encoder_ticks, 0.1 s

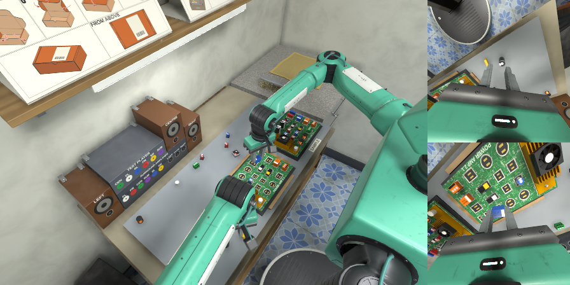R joints 91 37 -97 118 -92 84 -75, 481 -113 102, 0 0 -100, 40 92 0, 27. L joints 96 59 -90 142 -84 91 -138, 362 217 168, 0 0 -100, 66 75 0, 29. Torso joints 646. Base. Camera 199 467 867, 45 -52 -73, -78 -62 -4
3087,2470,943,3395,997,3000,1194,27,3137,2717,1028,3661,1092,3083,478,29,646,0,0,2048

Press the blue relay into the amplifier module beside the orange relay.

3089,2556,916,3448,977,2987,969,0,3136,2716,1027,3660,1090,3083,477,29,647,0,0,2048
